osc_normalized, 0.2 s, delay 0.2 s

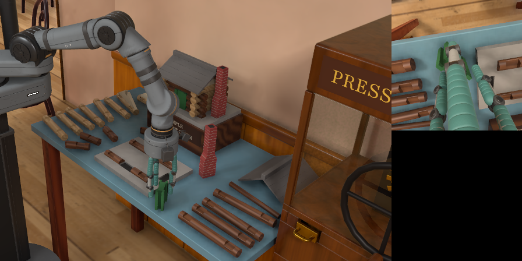R 539 289 63, -1 0 -100, -82 -57 1, 56. Base. Camera 1440 -577 997, -58 65 -50, 72 69 7

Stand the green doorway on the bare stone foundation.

[0.000, 0.000, 0.000, 0.000, 0.000, 0.000, 0.62, 0.000, 0.000, 0.000]
